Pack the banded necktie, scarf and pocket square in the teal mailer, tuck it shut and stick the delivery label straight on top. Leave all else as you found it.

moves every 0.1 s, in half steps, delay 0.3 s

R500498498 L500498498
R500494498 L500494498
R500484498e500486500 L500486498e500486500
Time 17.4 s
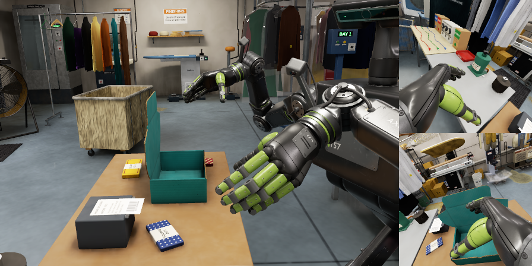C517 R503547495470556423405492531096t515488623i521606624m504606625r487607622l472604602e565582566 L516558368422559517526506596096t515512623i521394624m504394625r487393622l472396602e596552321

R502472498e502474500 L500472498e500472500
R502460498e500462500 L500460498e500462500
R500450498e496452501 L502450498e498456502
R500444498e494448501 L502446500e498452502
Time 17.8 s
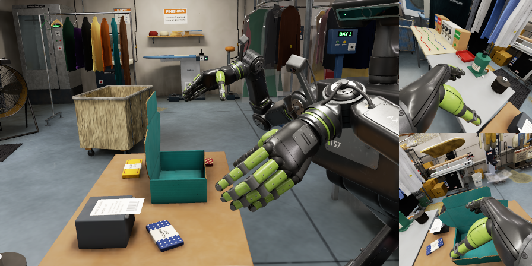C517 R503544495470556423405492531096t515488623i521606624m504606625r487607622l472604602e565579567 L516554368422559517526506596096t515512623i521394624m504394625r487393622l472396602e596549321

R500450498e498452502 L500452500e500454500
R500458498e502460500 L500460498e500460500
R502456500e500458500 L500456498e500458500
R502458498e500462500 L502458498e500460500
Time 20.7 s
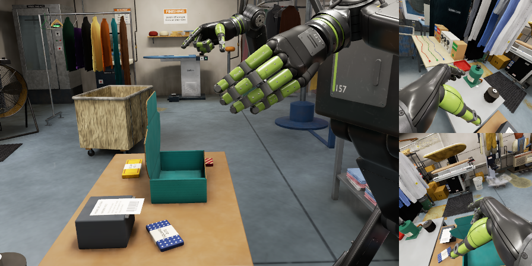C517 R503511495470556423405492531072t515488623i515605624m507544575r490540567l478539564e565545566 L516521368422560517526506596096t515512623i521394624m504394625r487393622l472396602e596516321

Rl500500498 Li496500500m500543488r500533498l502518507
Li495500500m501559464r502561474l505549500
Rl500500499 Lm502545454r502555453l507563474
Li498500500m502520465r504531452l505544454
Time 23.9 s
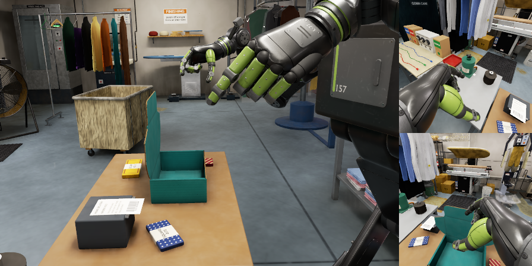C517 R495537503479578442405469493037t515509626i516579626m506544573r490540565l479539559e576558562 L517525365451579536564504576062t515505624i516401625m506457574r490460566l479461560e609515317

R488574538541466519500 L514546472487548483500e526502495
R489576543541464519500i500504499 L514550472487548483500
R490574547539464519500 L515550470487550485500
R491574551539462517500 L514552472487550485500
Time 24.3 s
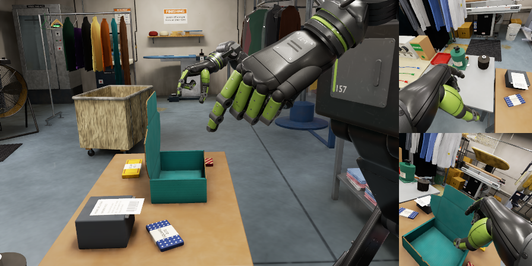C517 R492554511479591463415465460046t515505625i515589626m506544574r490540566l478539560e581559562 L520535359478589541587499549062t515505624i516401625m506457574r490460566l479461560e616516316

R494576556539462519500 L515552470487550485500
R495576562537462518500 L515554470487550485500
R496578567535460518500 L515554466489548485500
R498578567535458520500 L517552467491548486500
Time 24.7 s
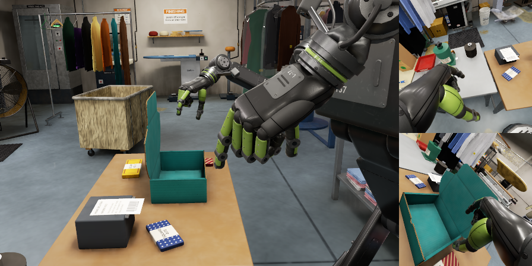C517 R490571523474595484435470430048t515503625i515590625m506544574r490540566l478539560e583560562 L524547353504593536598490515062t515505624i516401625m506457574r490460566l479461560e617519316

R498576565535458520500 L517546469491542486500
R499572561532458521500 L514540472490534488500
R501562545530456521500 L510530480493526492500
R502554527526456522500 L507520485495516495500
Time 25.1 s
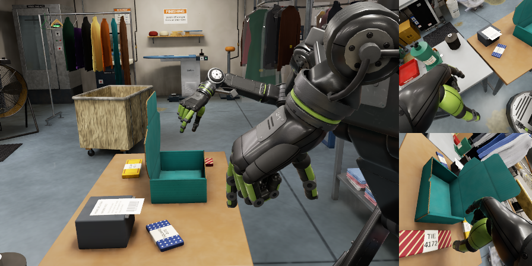C517 R489589538464593498463484408048t515503625i515590625m506544574r490540566l478539560e584561561 L528558346525594525596479483062t515505624i516401625m506457574r490460566l479461560e612522317

R504548501518462520500e497504495 L504508491497508497500
R506546483511470515500
R504540482506482509500 L502498498
R502532490501492504500
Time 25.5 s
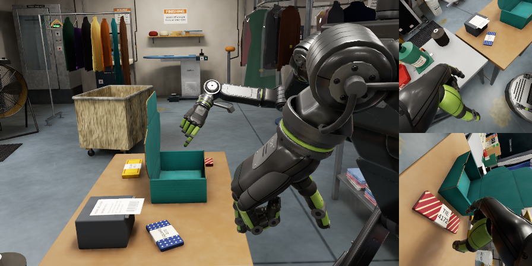C517 R488601544450587500495498400048t515503625i515590625m506544574r490540566l478539560e583562560 L530563342532593518592474471062t515505624i516401625m506457574r490460566l479461560e609523317

R502516498
hold
hold
hold
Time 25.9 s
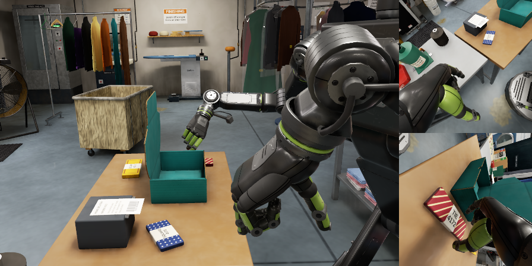C517 R489609541447585498504500400048t515503625i515590625m506544574r490540566l478539560e583564558 L530563342532593517592474470062t515505624i516401625m506457574r490460566l479461560e609523317

hold
hold
R502496498 L504496499
R502494498
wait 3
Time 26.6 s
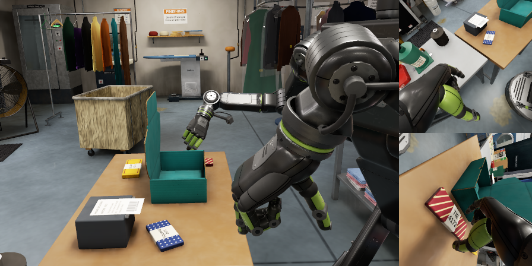C517 R489608541447585498504500400048t515503625i515590625m506544574r490540566l478539560e583564558 L530563342532593517592474471062t515505624i516401625m506457574r490460566l479461560e610523317

R502500498
R505504497
R506506493
R506508493500502500500
R506508493
R506506493
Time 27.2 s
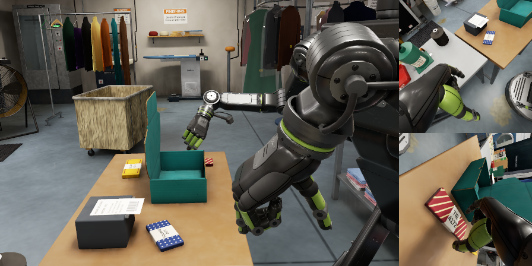C517 R489609541447585498504500400048t515503625i515590625m506544574r490540566l478539560e584564558 L530563342532593517592474471062t515505624i516401625m506457574r490460566l479461560e610523317

R506506493500502500500
R505506495
R505506495
R506508493
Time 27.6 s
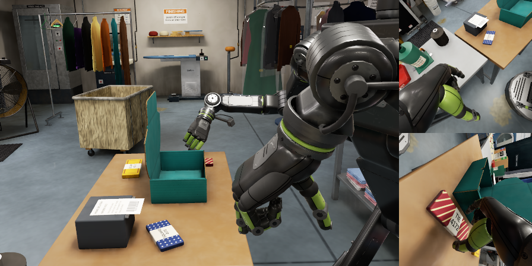C517 R490611539447585498503500400048t515503625i515590625m506544574r490540566l478539560e585566557 L530563342532593517592474471062t515505624i516401625m506457574r490460566l479461560e610523317

R506508493500502500500
R503508495
R503508497
R502508498
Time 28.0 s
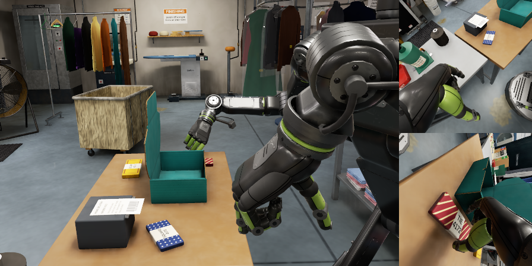C517 R491613538447585499502500400048t515503625i515590625m506544574r490540566l478539560e586567556 L530563342532593517592474471062t515505624i516401625m506457574r490460566l479461560e610523317

R502508500
R500510500t500502500i500497500
R500510500t500508500i500491500m500500498r500500499l501501498
R502510500t500515500i501485500m500500497r500500497l501500497
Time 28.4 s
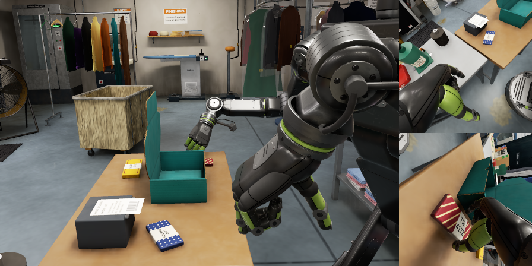C517 R491615537447585499501500400048t515503625i515590625m506544574r490540566l478539560e586567556 L530563342532593517592474471062t515505624i516401625m506457574r490460566l479461560e610523317

R502510500t499500500i500502500m500500501r500500501l501500500
R502498500t501496500i500507500m500500502r500500501l500500501
Rt502493500i500509500m500500502
hold
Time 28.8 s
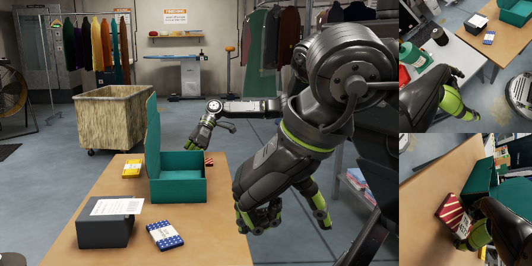C517 R491617537447585499501500400037t514511625i515581625m506544572r490540564l479539558e586568555 L530563342532593517592474471062t515505624i516401625m506457574r490460566l479461560e610523317

Rt500499500i500501500
Rt501500500i500499500
hold
hold
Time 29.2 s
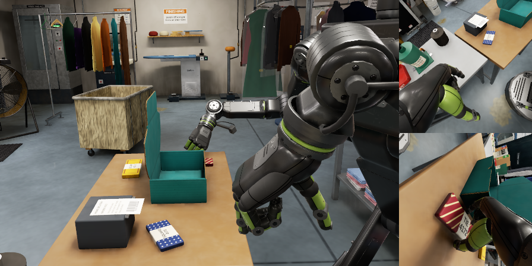C517 R491617537447585499501500400046t514505625i515589625m506544575r490540566l479539559e586568555 L530563342532593517592474471062t515505624i516401625m506457574r490460566l479461560e610523317

R502496500i500499500
R502494500t501504500i500495500
R502494498t500511500i500488500
Rt500511500i500488500
Rt500510500i500495500
Rt500501500i501497500
Rt500508499i501490499m500500497r500501498l500500498
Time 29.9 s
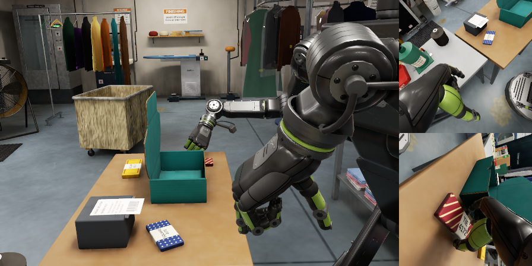C517 R491616537447585499501500400037t515511625i515581625m506544575r490540566l479539559e586568555 L530563342532593517592474471062t515505624i516401625m506457574r490460566l479461560e610523317

Rt501514499i502483498r500500497
Rt501516498i501483497m500500497l501500497
Rt502519497i502481497m500500497r500500497
Rm500500497r500500497l501501498
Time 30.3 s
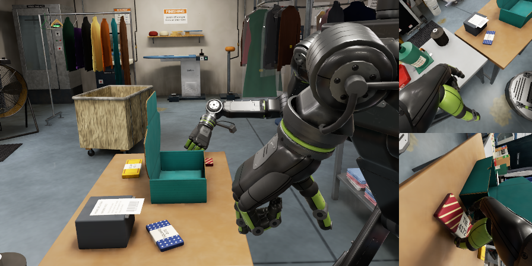C517 R491617537447585499501500400035t515511625i515580625m506544573r490541565l479539558e586568555 L530563342532593517592474471062t515505624i516401625m506457574r490460566l479461560e610523317

Rm500500497r500500497l500500498
Rt501518498m500500497r500500497l500500498
hold
R502496500m500500497r500501497l500501498
R502482502502502500500
R501464506502506500500m500500497l500501498
R495448522505518495500m500501498r499501499
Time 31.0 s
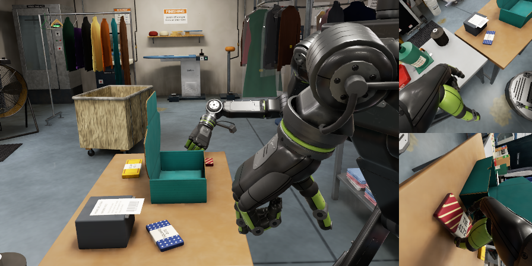C517 R491617537447585499501500400034t516512624i515579625m506544567r490540559l479540554e586568555 L530563342532593517592474471062t515505624i516401625m506457574r490460566l479461560e610523317

R490440537510530490500
R484446535513540486500
R481454522514546484500m500501499r500501499l500501499
R482454498512550482500
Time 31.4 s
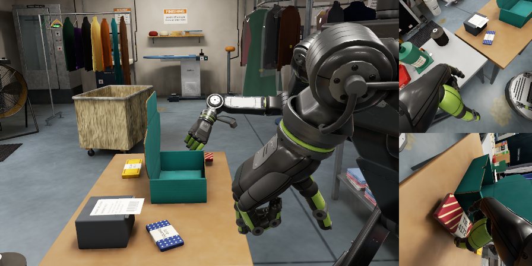C517 R490609541450586507492503400035t516512624i515579625m506544564r490541557l478541552e587564559 L530563342532593517592474471062t515505624i516401625m506457574r490460566l479461560e610523317

R483448476510550482500
R486444452508550481500
R490444434508550481500
R496454423507552485500
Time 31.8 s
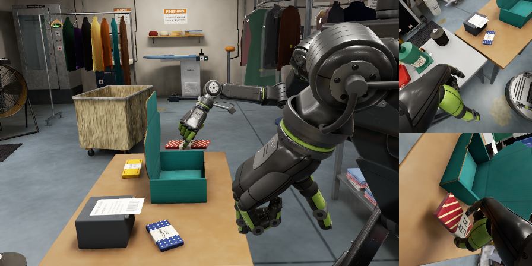C517 R487599545467590530460516410035t516512624i515579625m506545563r490542556l478542551e581557563 L530562342532593517592474471062t515505624i516401625m506457574r490460566l479461560e610523317

R503464417506554489500e418460501
R510482416505552495500e422470492
R513496419506552501500e427488478
R512506423506550511500e437524460
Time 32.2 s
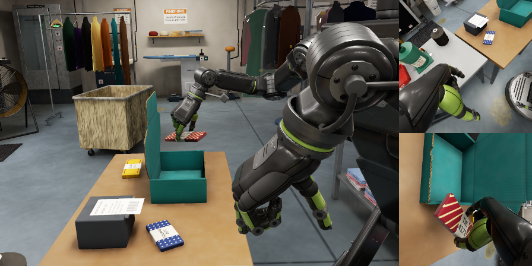C517 R485588531492589544433528431035t516512624i515579625m506545563r490542556l478542551e565548565 L530563342532593517592474471062t515505624i516401625m506457574r490460566l479461560e610523317

R507514422506548520500e444562439
R499520420506544528500
R490518424507542532500
R488522434505536532500
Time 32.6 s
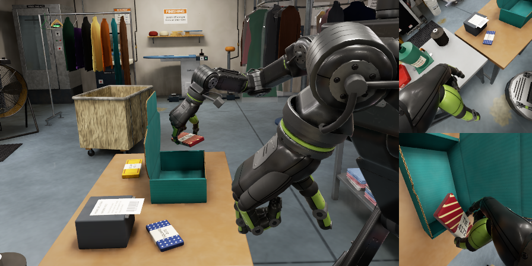C517 R488588514506587549412527462035t516512624i515579625m506545563r490542556l478542551e551552557 L530563342532593517592474471062t515505624i516401625m506457574r490460566l479461560e610523317

R487528446504528528500
R493530466502518519500
R496530481501510513500
R499520496
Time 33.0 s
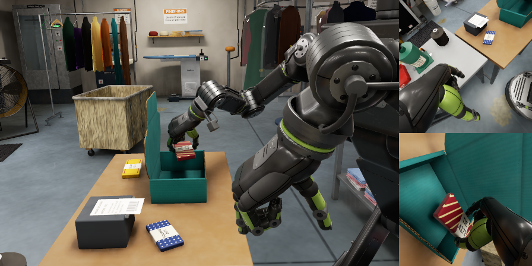C517 R485593498501585552401507490035t516512624i515579625m506545563r490542556l478542551e544567540 L530563342532593517592474471062t515505624i516401625m506457574r490460566l479461560e610523317

hold
hold
hold
hold
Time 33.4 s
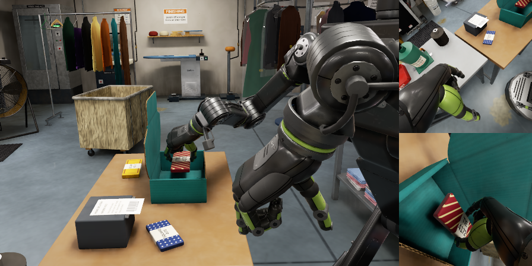C517 R484598494498585553400500497035t516512624i515579625m506545563r490542556l478542551e545570537 L530563342532593517592474471062t515505624i516401625m506457574r490460566l479461560e610523317

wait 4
R499518504
R496538507
R498550508
R499552504
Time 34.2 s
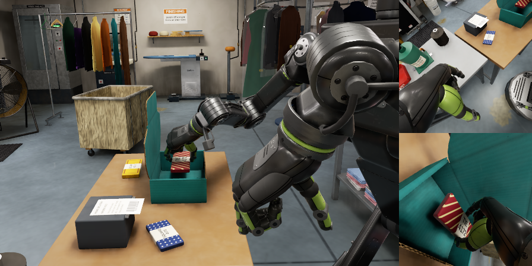C517 R484598494498585553400500497035t516512624i515579625m506545563r490542556l478542551e545570537 L530563342532593517592474471062t515505624i516401625m506457574r490460566l479461560e610523317

R500548502
R502540500
R502530500
R502524500t502514499i501487499r500501500
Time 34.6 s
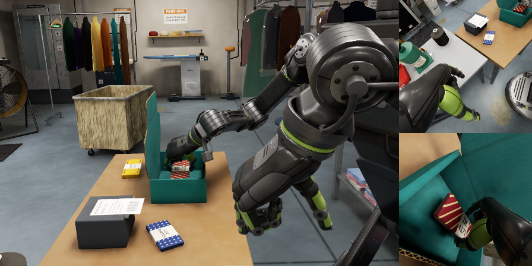C517 R483609496498585553400500497035t516512624i515579625m506545563r490542556l478542551e549573537 L530563342532593517592474471062t515505624i516401625m506457574r490460566l479461560e610523317

R502514502t500505500i500495500r500501500
Rt500499500i500501500r500499500
Rt501497500i500503500r500499500
Rt502495500i501505500
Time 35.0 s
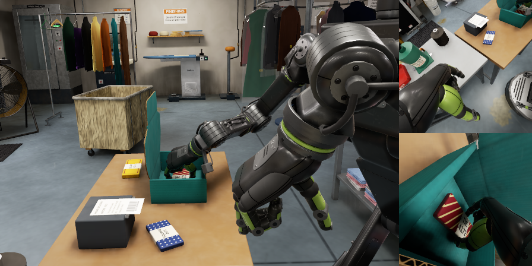C517 R483615495498585553400500497036t515511624i515579625m506545563r490543556l478542551e550574536 L530563342532593517592474471062t515505624i516401625m506457574r490460566l479461560e610523317

Rt502490500i500510500m500499505r500499504l500498504
Rt503489500i501511500m500498507l500499503
Rt503489500i500510500m500498507r500499507l501498506
Ri501506499m500500506
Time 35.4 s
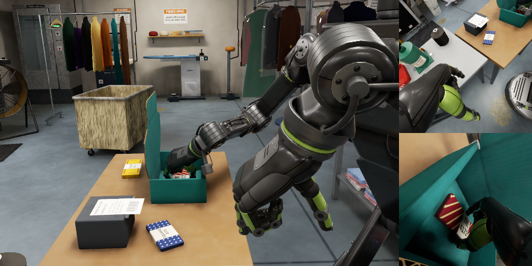C517 R483616495498585553400500497039t513510624i515583625m506545563r490542556l478542551e550574536 L530563342532593517592474471062t515505624i516401625m506457574r490460566l479461560e610523317

Rt504495500m500500505r500500504l500500503
Rt503503500i500498500r500500503l500500503
Rt502512501i500489502m500500499r500500501l500500501
Rt503519500i501482501m500500497r500500497l501500498
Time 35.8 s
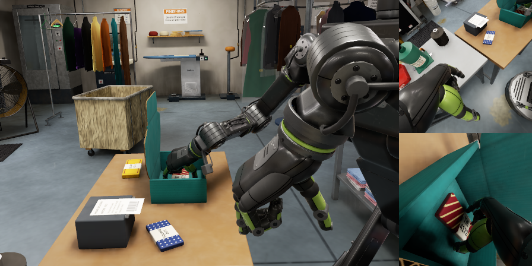C517 R483616495498585553400500496054t513500624i515594625m506544571r490540563l479539557e550574536 L530563342532593517592474471062t515505624i516401625m506457574r490460566l479461560e610523317

Rt503520500i501481500r500500497
R502500502t503516499i501484499m500500497r500500497
R502488502t503512499i501488499m500500497r500500497l501501498
R502470500498496498500t503510499i501492499m500500497l500501498
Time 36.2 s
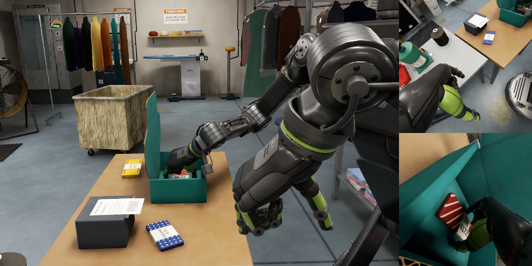C517 R483616495498585553400500497039t513510625i515584626m506544571r490541563l479540557e550574536 L530563342532593517592474471062t515505624i516401625m506457574r490460566l479461560e610523317

R500446500493484492500t500504500i500497500m500500497r500500497l500500498e485470523
R498432498491472484500t499499500i500501500l500500499e480456537
R499442496489462477500t499500500i500499500m500500501r500500501l501500500
R501464494485458474500t500499500i500499500l500500501
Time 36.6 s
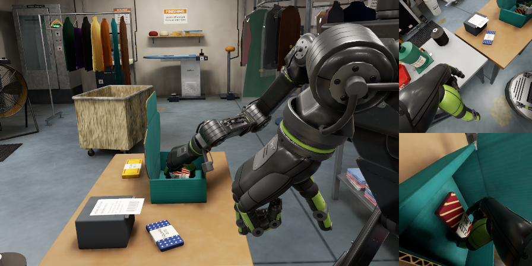C517 R483612495498585552400501494034t515513624i515582626m506544568r490541560l479541554e549571539 L530563342532593517592474471062t515505624i516401625m506457574r490460566l479461560e610523317

R504476493484456472500t500498500i500502500
R510478490484456472500t500495500i500505500l500500501
R524470485482458472500t500483500i500517500m500500503r500500502l500500502
R541458478482460472500m500500504r500500503
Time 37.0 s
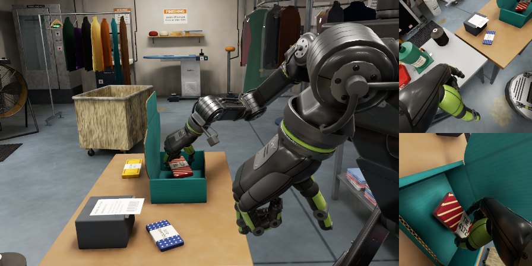C517 R483602494499590544407516466037t515511625i515583626m506544568r490540560l479540554e546562547 L530563342532593517592474471062t515505624i516401625m506457574r490460566l479461560e610523317

R566442471479468473500i500509499m500500505r500500504
R583434467477476473500r500500502l500500502
R583444465474480470500r500500502
R575456465471480465500
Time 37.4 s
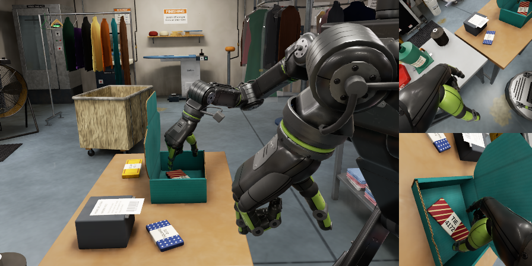C517 R489595490507594533427527438061t514496625i515599626m506543571r491540563l478540556e545554552 L530563342532593517592474471062t515505624i516401625m506457574r490460566l479461560e610523317

R572460468474480468500r500500502l500500501
R567462473481482473500
R551470480488486481500l501499502
R534478487490488488500
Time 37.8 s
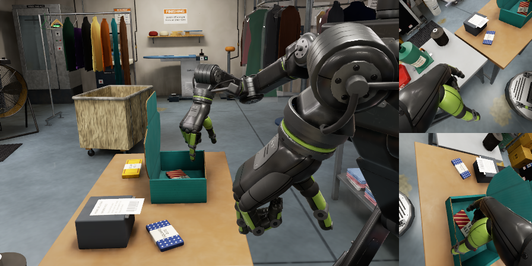C517 R506583482524596516444527422062t515494625i515599625m506544574r491540565l478540558e546552555 L530563342532593517592474471062t515505624i516401625m506457574r490460566l479461560e610523317

R515488495495494493500l500499501
hold
hold
hold
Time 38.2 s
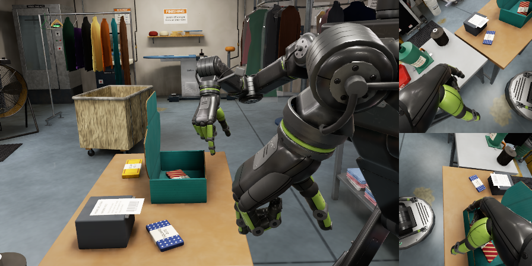C517 R516577478534594511456526414062t515494625i515599625m506544574r491540566l479539560e546552554 L530563342532593517592474471062t515505624i516401625m506457574r490460566l479461560e610523317

hold
B501497498
B502487492
B504472484
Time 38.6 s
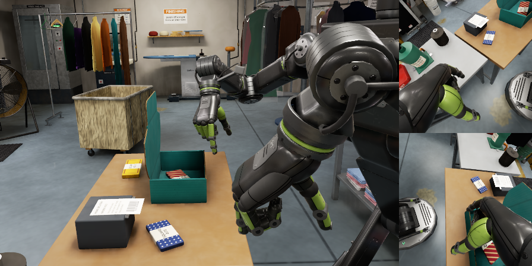C517 R516577478535593511456526414062t515494625i515599625m506544574r491540566l478539560e546552554 L530563342532593517592474471062t515505624i516401625m506457574r490460566l479461560e610523317

B506459477
B508450472
B509447470
B508447470
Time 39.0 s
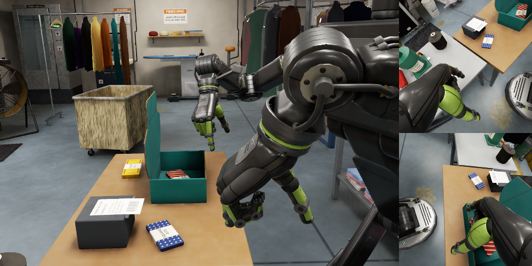C517 R512577490535593510452527416062t515494625i515599625m506544574r491540566l478539560e545552566 L521563353533593517591474467062t515505624i516401625m506457574r490460566l479461560e598523327

B507454473
B506463478
B504476486
B501490494
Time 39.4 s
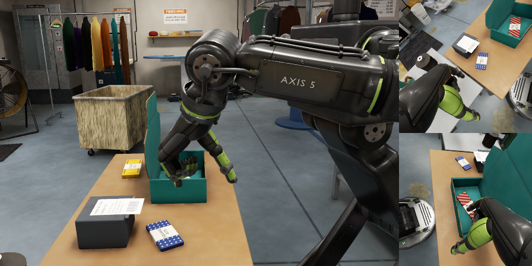C517 R504578520536593506445526420062t515494625i515599625m506544574r491540566l478539560e544552591 L500563384535593513587473459062t515505624i516401625m506457574r490460566l479461560e577523348

hold
hold
hold
hold
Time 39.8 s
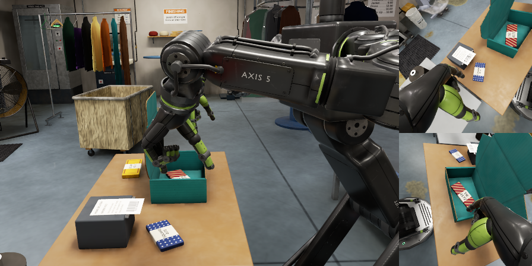C517 R503578528536593505443526422062t515494625i515599625m506544574r491540566l478539560e544552598 L495562392535593512586473457062t515505624i516401625m506457574r490460566l479461560e571523354

hold
hold
hold
hold
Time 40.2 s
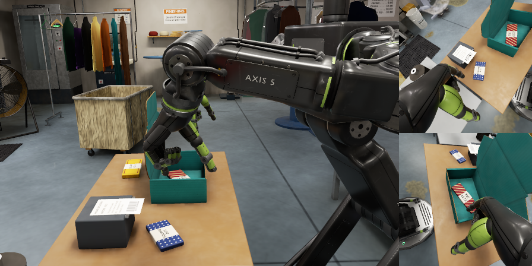C517 R503578527536593505443526422062t515494625i515599625m506544574r491540566l478539560e545552598 L496563391535593512586474457062t515505624i516401625m506457574r490460566l479461560e571523354

hold
R489504512498502500500 L499512514502490502500
R473510531494506499500 L495530532503480507500
R452516553490512500500 L490554549502466511500
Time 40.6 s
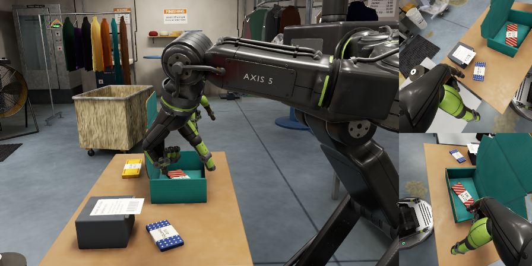C517 R503577527536593505443526422062t515494625i515599625m506544574r491540566l478539560e545552598 L496563391535593512586474457062t515505624i516401625m506457574r490460566l479461560e571523354

R435518574484518499500 L485574558503454515500
R422518586478522495500 L485584562506450518500
R414516588475526495500 L485588562512450521500
R403516571472530496500 L485588558521450519500
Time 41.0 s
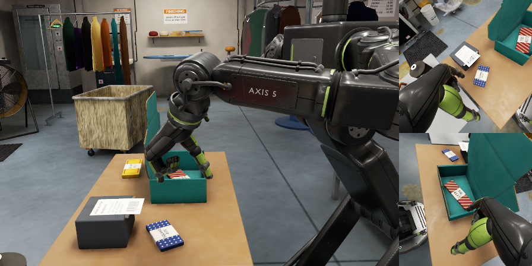C517 R493581537537593495437521425062t515494625i515599625m506544574r491540566l478539560e549551601 L492574401524595520596481478062t515505624i516401625m506457574r490460566l479461560e573527354

R393522551472532496500 L484586554525450518500
R394532508478524497500 L473568548525450516500
R396538470484518499500 L463548541523452515500
R402542444491514502500 L461544530520456512500
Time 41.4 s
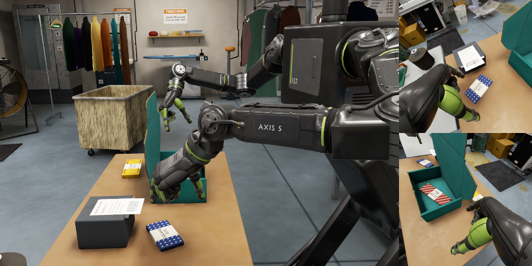C517 R472586552537587468423510437062t515494625i515599625m506544574r491540566l478539560e544555596 L488593414500593537599495513062t515505624i516401625m506457574r490460566l479461560e575538356

R408542431497512505500 L467546522514464509500
R417540421498512508500 L479542512509476506500e492544529
R425540419498512508500 L489532504503488505500i500496499e494526519
R441546430498510508500 L496518499
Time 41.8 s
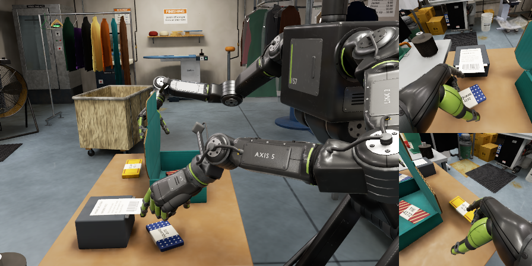C517 R451595542533584457416505445062t515494625i515599625m506544574r491540566l478539560e528560581 L479604422479586546590499543060t515505624i515404626m506457574r490460566l479461560e573553364

R460548448499508506500 L498506498i500497499
R480542469 Li500498500
R493530486
R499516496502502502500
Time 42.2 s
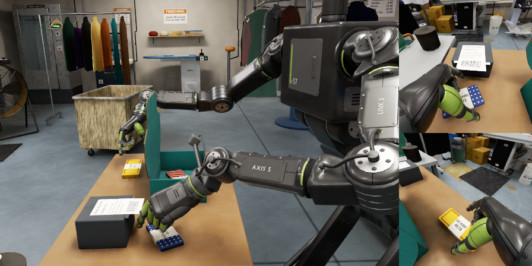C517 R438605527527584453413501451062t515494625i515599625m506544574r491540566l478539560e520563568 L477609422475585546588500548061t515505624i515402625m506457574r490460566l479461560e572557366

Li500501500
hold
Li500501500
hold
